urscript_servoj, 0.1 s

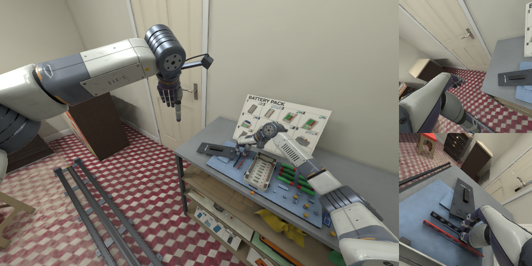R joints 37 49 -23 82 74 -72 -32, 604 -370 31, 0 0 -100, 77 64 0, 0, tips 15 40 124, 23 54 125, 6 53 125, -10 40 62, -21 39 55. L joints 111 11 -83 82 -106 91 -110, 589 -40 341, 0 0 -100, -100 0 0, 96, tips 15 12 123, 21 -106 124, 4 -106 125, -13 -107 122, -28 -104 102. Torso joints 681. Base. Camera 135 -20 559, 79 -18 -58, -23 -97 0
servoj([0.6412, 0.8593, -0.3965, 1.4286, 1.2864, -1.2579, -0.5608]) # right
rq_move(255) # right
set_thumb([0.015, 0.040, 0.124]) # right
set_index([0.023, 0.054, 0.125]) # right
set_middle([0.006, 0.053, 0.125]) # right
set_ring([-0.010, 0.040, 0.062]) # right
set_little([-0.021, 0.039, 0.055]) # right
servoj([1.9457, 0.1888, -1.4556, 1.4274, -1.8430, 1.5936, -1.9214]) # left
rq_move(0) # left
set_thumb([0.015, 0.012, 0.123]) # left
set_index([0.021, -0.106, 0.124]) # left
set_middle([0.004, -0.106, 0.125]) # left
set_ring([-0.013, -0.107, 0.122]) # left
set_little([-0.028, -0.104, 0.102]) # left
set_torso([0.681])
set_base([0.000, 0.000, 0.0000])

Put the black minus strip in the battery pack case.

servoj([0.6449, 0.8614, -0.3955, 1.4325, 1.2875, -1.2628, -0.5564]) # right
rq_move(254) # right
set_thumb([0.017, 0.055, 0.119]) # right
set_index([0.022, 0.049, 0.123]) # right
set_middle([0.006, 0.046, 0.122]) # right
set_ring([-0.010, 0.040, 0.059]) # right
set_little([-0.020, 0.040, 0.054]) # right
